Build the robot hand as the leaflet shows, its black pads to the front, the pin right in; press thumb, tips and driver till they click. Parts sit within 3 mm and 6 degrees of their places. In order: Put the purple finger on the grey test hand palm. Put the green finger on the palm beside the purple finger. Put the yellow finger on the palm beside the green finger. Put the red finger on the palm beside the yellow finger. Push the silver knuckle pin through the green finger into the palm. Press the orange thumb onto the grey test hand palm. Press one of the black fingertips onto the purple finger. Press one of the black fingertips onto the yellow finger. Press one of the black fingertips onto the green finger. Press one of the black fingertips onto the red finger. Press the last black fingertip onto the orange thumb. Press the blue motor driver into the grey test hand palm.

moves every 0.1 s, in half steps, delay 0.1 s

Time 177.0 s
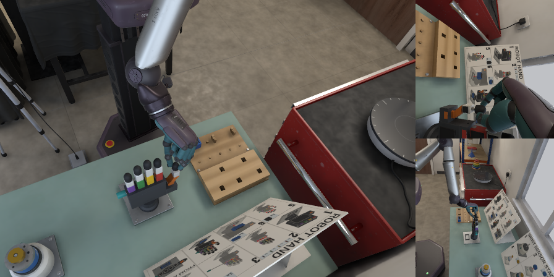C557 R498666336486585449596498471005t515532624i516559626m507545562r490543556l478542551e509546399

R498510501
R499510503
R498510501t502512497i502488496
R498506501t502508498i501492498
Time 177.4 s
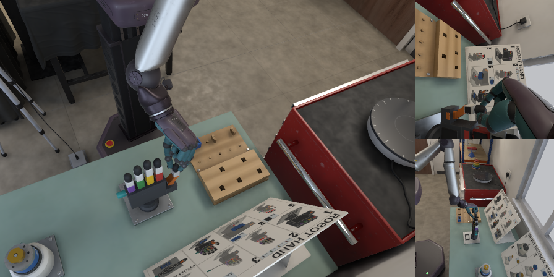C557 R498668336486585449596498471005t515532624i516559625m507545562r490543556l478542551e509547398

Rm500500501
Rt502510497i502491497
Rt502511497i502489496
Rt502513496i502488495
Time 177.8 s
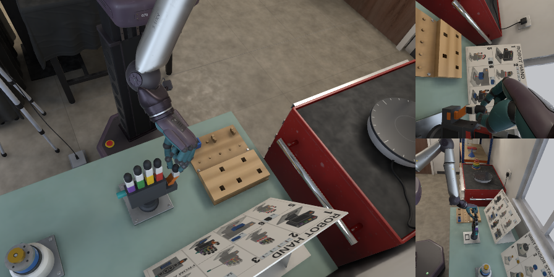C557 R498668336486585449596498471006t515531624i516559626m507545563r490543556l478542551e510548398

R498502501t502517495i502484494
R498506501t503522492i503480492
R498510501m500500499
R498512501
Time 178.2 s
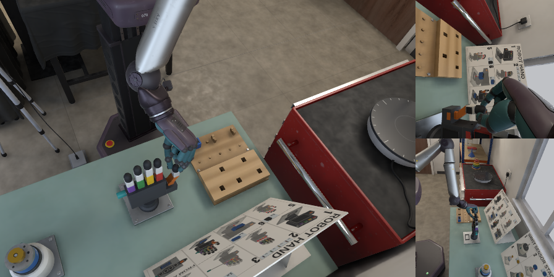C557 R498668336486585449596498471005t515532624i516558625m507545563r490543556l478542551e510548398

R498514501t504521493
R498514501
hold
hold
